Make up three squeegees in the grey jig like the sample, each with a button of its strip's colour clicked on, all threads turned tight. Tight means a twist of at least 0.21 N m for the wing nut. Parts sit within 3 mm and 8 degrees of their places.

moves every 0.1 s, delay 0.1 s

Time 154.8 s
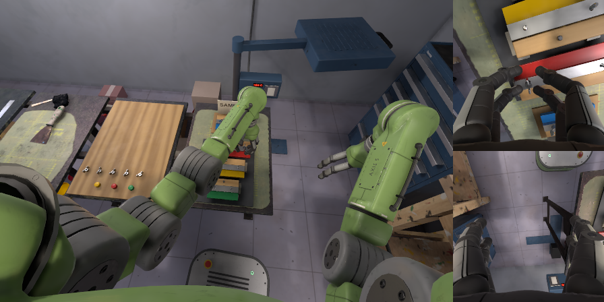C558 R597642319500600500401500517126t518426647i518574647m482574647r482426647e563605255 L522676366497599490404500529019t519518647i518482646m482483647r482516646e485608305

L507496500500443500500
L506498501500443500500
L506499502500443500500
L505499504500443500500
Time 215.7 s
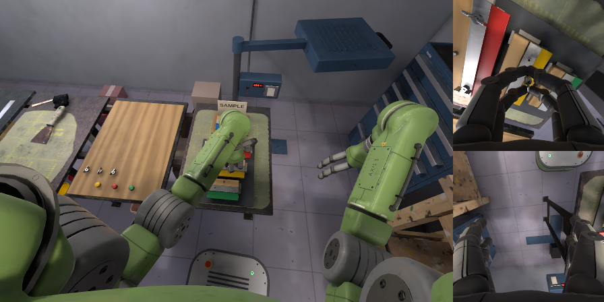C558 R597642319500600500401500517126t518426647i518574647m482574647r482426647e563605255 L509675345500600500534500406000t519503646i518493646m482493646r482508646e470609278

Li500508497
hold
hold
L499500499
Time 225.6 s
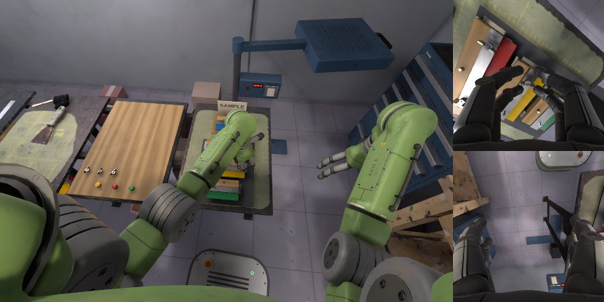C558 R597643319500600500401500517126t518426647i518574647m482574647r482426647e563606255 L519675349509599505546500411015t519515646i518484647m482484646r482516647e473607280

L499499499500498500500
L497500501500482500500e500502500
L496500503500464500500
L495500503500455500500
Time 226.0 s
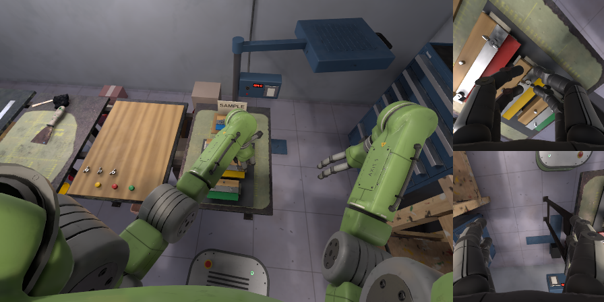C558 R597643319500600500401500517126t518426647i518574647m482574647r482426647e563605255 L519675349508599506560500420015t519515646i518484647m482484646r482516647e473607280

L495500503500457500500e501498500
L496508501500472500500e501504500
L499514500500493500500e501507501
L502511497500522500500e500507500
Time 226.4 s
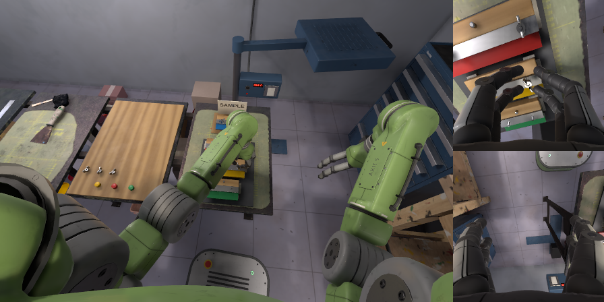C558 R597642319500600500401500517126t518426647i518574647m482574647r482426647e563605255 L517677351504599509591500458015t519515646i518484647m482484646r482516647e473606280

Re500500501 L504504495500546500500e499508500
L504500494500557500500
L503500493500559499500
L502500492500559499500r500498499
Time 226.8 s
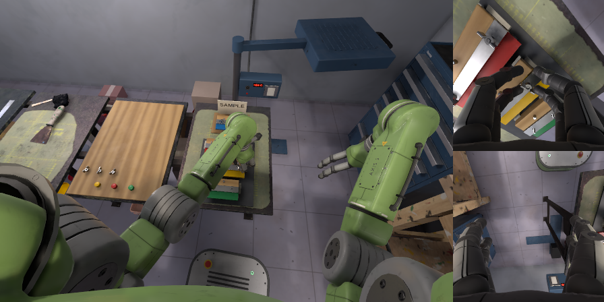C558 R597642319500600500401500517126t518426647i518574647m482574647r482426647e563605255 L519679349509600505548500412015t519515646i518484647m482484646r482517647e473609280

L500500491500560500500
L498500491500560500500m500501500
L497499492500560500500
L496499493500560500500
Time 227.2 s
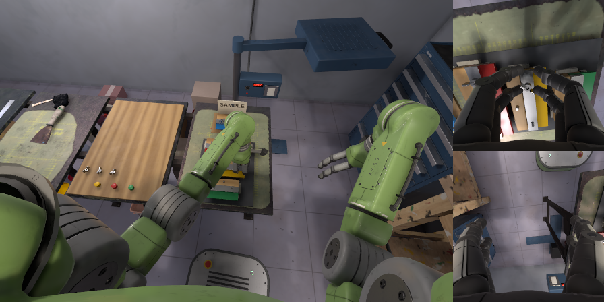C558 R597642319500600500401500517126t518426647i518574647m482574647r482426647e563605255 L519679345510599496466500406015t519515646i518484647m482484647r482516647e473611281

L494500493500560500500r500498499
L493499494500559500500
L492499496500559500500
L492499498500559500500
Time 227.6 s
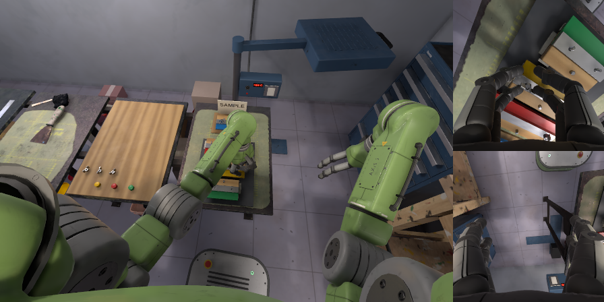C558 R597642319500600500401500517126t518426647i518574647m482574647r482426647e563605255 L517679343504599491407500464015t519515646i518484647m482484647r482516646e474613283

L492499499500560500500r500498500
Re500499501 L492499501500560500500m500502500e503510502
L492500502500560500500r500497500e503511501
Re500500501 L493500504500559500500e502511501
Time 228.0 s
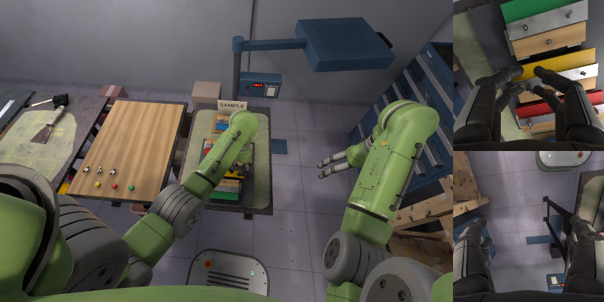C558 R597642319500600500401500517126t518426647i518574647m482574647r482426647e563605255 L513679343496599491411500546015t519515646i518484647m482484647r482516647e475616283

L494500505500559501500r500497499
L495499506500559501500
L497499505500552500500m500502499
L499497500500511500500
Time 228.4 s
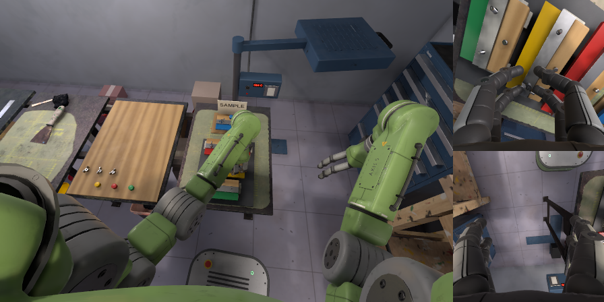C558 R597642319500600500401500517126t518426647i518574647m482574647r482426647e563605255 L511679346490599497475500597015t519515646i518484647m482484647r482515647e475620283

L500495495501467500500
L502494492501443500500
L504494492500438500500m500499500r500501500
L506493494500437500500
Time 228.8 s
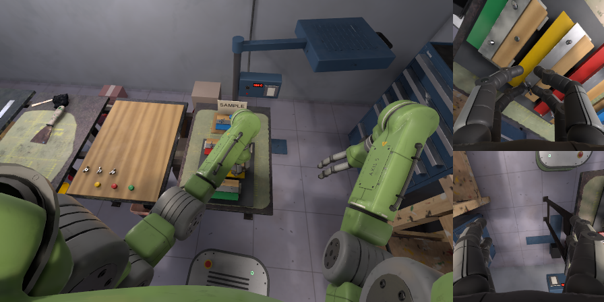C558 R597642319500600500401500517126t518426647i518574647m482574647r482426647e563605255 L512677344492599494436500577015t519515646i518484647m482486646r482514646e475618283

L507494495500437500500
L508495497500437499500r500501500
L508496499500437499500e498492500
L507497501500438500500e497495499
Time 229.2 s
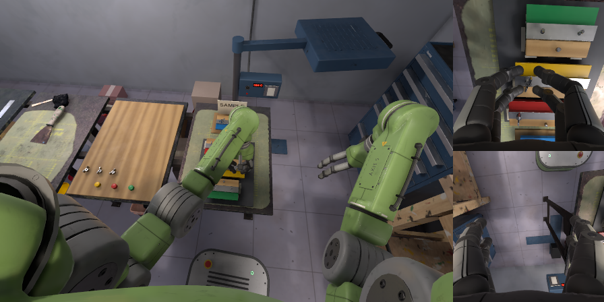C558 R597642319500600500401500517126t518426647i518574647m482574647r482426647e563605255 L516675343500599490400500497015t519515646i518484647m482485646r482515646e475612283

L506498503500438500500e497497498
L505499504500437499500
L505500505500437499500
L504500506500437500500
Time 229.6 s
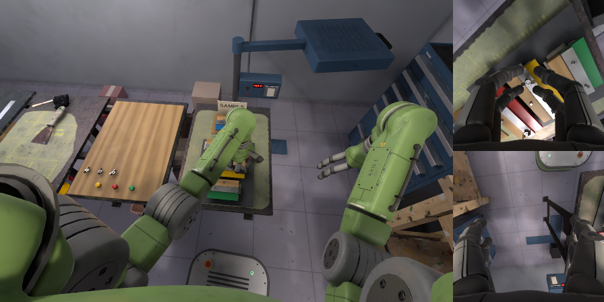C558 R597643319500600500401500517126t518426647i518574647m482574647r482426647e563606255 L518676344508599494440500420015t519515646i518484647m482485646r482515646e473612282

L502500507500438500500
L499499508500437500500
L498499507501441500500
L498499504501462500500
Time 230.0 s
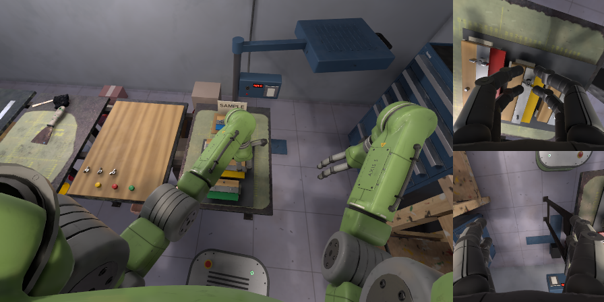C558 R597643319500600500401500517126t518426647i518574647m482574647r482426647e563606255 L519675348510599502525499403015t519515646i518484647m482485646r482515646e473609281

hold
L499499500500498500500
L499500499
hold
L499501499
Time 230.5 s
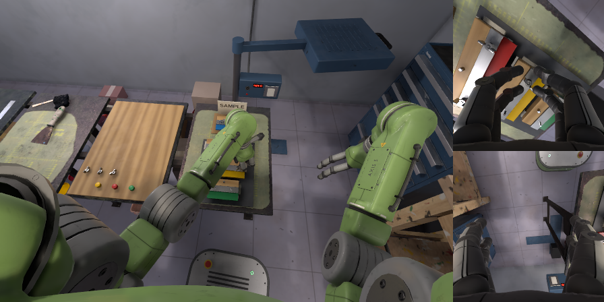C558 R597643319500600500401500517126t518426647i518574647m482574647r482426647e563606255 L519676349509599505546500411015t519515646i518484647m482485646r482515646e473608280

L499507499
L500513498500504500500
L501511496500525500500
L501505493500548500500
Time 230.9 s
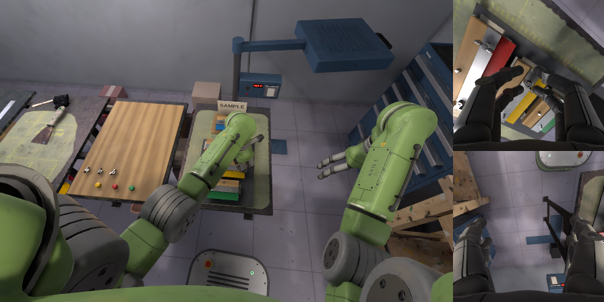C558 R597643319500600500401500517126t518426647i518574647m482574647r482426647e563606255 L519678349509600504544500410015t519515646i518484647m482485646r482515646e473609281

L500500491500560499500
L498499491500562499500
L496500491500563500500
L494500492500563500500
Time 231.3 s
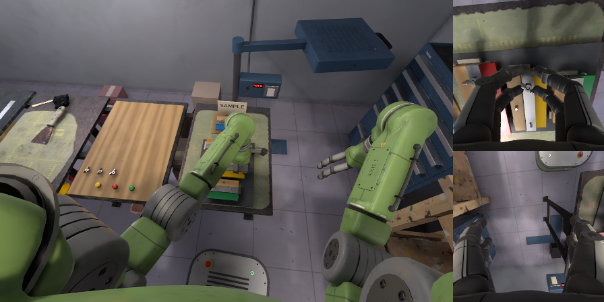C558 R597643319500600500401500517126t518426647i518574647m482574647r482426647e563606255 L519680345510599497470500405015t519515646i518484647m482484646r482516646e473611282

L493500494500562500500e503507505
L492499495500562500500e503508504
Re501500501 L492499497500563500500r500499500e503508504
L491499499500563500500e503506503
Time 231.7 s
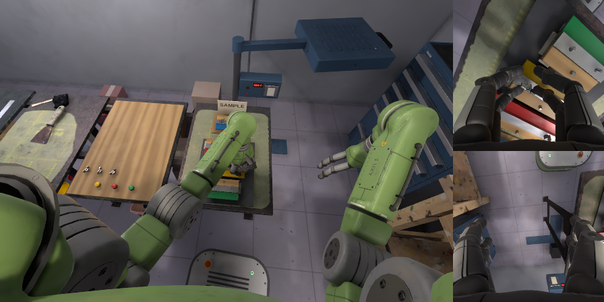C558 R597642319500600500401500517126t518426647i518574647m482574647r482426647e563605255 L517679343504599491407500464015t519515646i518484647m482484646r482516646e474613283

Re500499501 L491499501500562500500m500501500e503507503
L491500502500563500500e503508501
Re500499501 L493499504500563500500e502510500
L494499505500562500500r500498500
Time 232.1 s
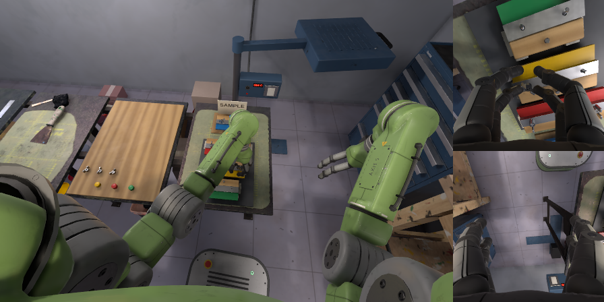C558 R597642319500600500401500517126t518426647i518574647m482574647r482426647e563605255 L513679343495599491414500551015t519515646i518484647m482484647r482516647e475616283

L495499506500563500500
L497499505500555500500
L499497500501513500500
L501495495501467500500m500502500
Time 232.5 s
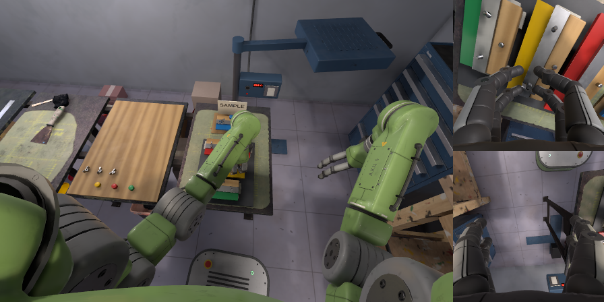C558 R597642319500600500401500517126t518426647i518574647m482574647r482426647e563605255 L511679346490599498483501598015t519515646i518484647m482484647r482516647e475621283

L503494492500443500500m500501500r500498499
L504493492500438500500r500500499
L506494494500437500500m500499500r500501500
L506494495500437500500
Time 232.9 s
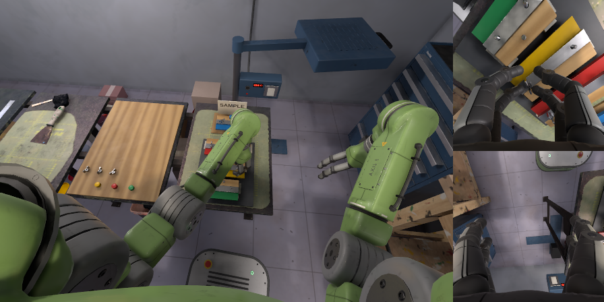C558 R597642319500600500401500517126t518426647i518574647m482574647r482426647e563605255 L513677344493599493428500569015t519515646i518484647m482485647r482514646e475616283

L507495497499437500500
L507496499499437500500e498492500
L507497501500438500500e498496499
L507499503501437500500
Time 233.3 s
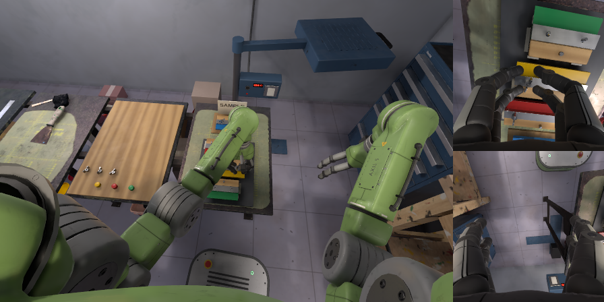C558 R597642319500600500401500517126t518426647i518574647m482574647r482426647e563605255 L516675343501599489401500486015t519515646i518484647m482484647r482515647e475611284

L506500504501437500500
L505500505500438499500
L503499507500437499500
L501499507500437500500
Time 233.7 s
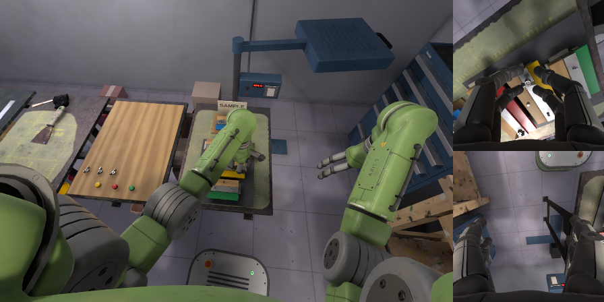C558 R597643319500600500401500517126t518426647i518574647m482574647r482426647e563605255 L519675345509599495449500414015t519515646i518484647m482484647r482515647e473610282

L500499507500437500500
L499499507501442500500
L498500504501463500500
L499499501500485500500
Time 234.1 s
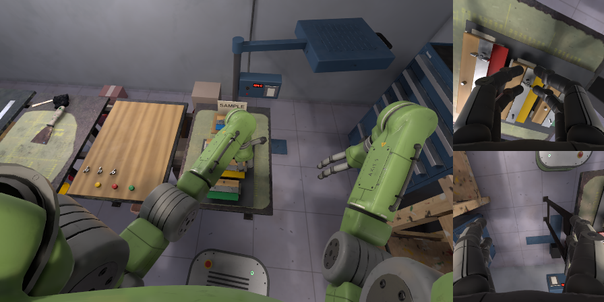C558 R597643319500600500401500517126t518426647i518574647m482574647r482426647e563605255 L519675348510599503534500406015t519515646i518484647m482484647r482515647e473607281

hold
hold
L499508499
L499515498501505500500
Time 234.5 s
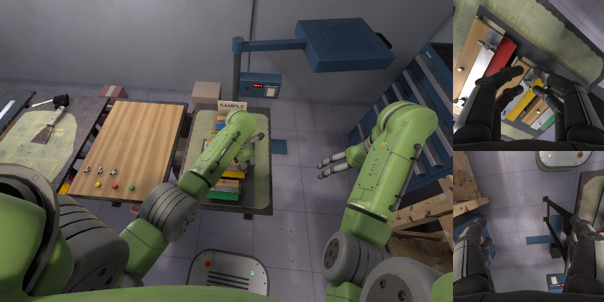C558 R597643319500600500401500517126t518426647i518574647m482574647r482426647e563605255 L519675349509600504546500411015t519515646i518484647m482484647r482515647e473607281

L500512496500525500500
L501504493500548499500
L500500491500560499500
L497500490500562500500
